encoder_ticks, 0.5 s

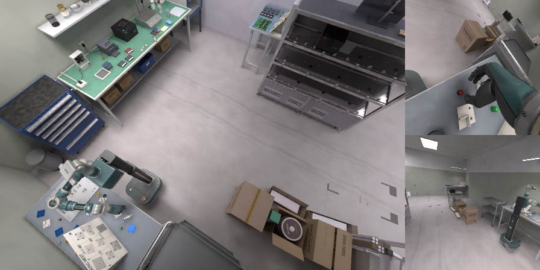R joints 79 6 -99 119 79 -50 -6, 215 202 933, 0 -1 -100, -49 87 -1, 36, tips 15 21 124, 24 73 125, 6 73 125, -10 40 66, -21 39 60. Torso joints 721. Base. Camera -127 846 2585, -36 -21 -91, -51 86 1
2943,2112,924,3404,2944,1474,1982,36,15,21,124,24,73,125,6,73,125,-10,40,66,-21,39,60,721,0,0,2048

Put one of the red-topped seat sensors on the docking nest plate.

2934,2111,917,3398,2940,1482,1966,36,15,21,124,24,73,126,6,72,125,-10,40,65,-21,40,59,721,0,0,2048
